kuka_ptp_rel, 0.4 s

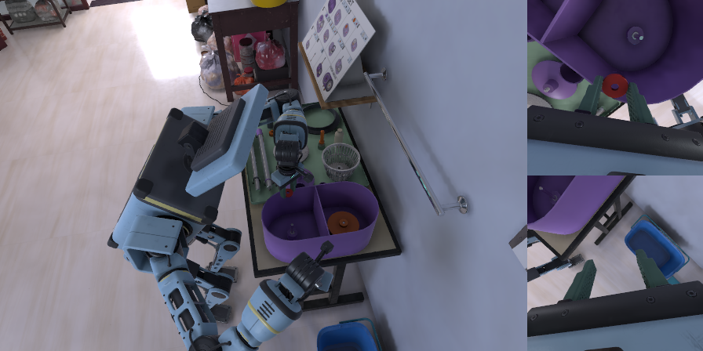R joints 117 55 -58 103 101 -97 -21, 524 -257 967, 12 35 -93, 95 -32 0, 60. L joints 130 28 -78 117 102 -99 48, 413 75 923, -1 -3 -100, -67 -74 2, 36. Torso joints 297. Base. Camera 511 -683 1959, -15 62 -77, 99 14 -7

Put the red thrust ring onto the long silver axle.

R: PTP_REL {A1 -0.11, A2 0.03, A3 -0.04, A4 0.04, A5 -0.04, A6 0.09, A7 -0.03}
L: PTP_REL {A1 -4.15, A2 -10.42, A3 -6.56, A4 -8.66, A5 -7.55, A6 4.58, A7 1.53}
L: GRIP(0.5)
SET_torso({t1 0.8})
